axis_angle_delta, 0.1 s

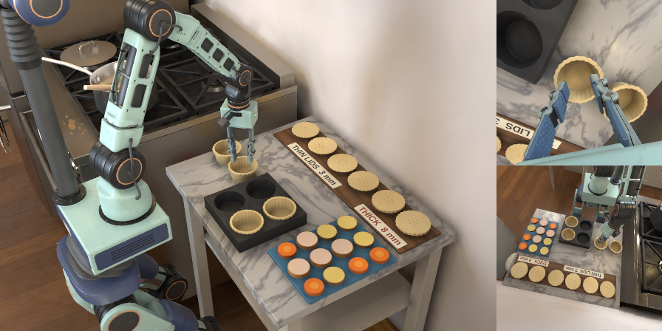R 428 68 882, 0 0 -100, -65 76 0, 40. Base. Camera -293 -1140 1941, 41 67 -62, 83 -55 -4

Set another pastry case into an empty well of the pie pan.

position: 0.1 0.0 -1.7; rotation: 0.11 -0.99 -0.13 0.2
base: 0.0 0.0 0.0
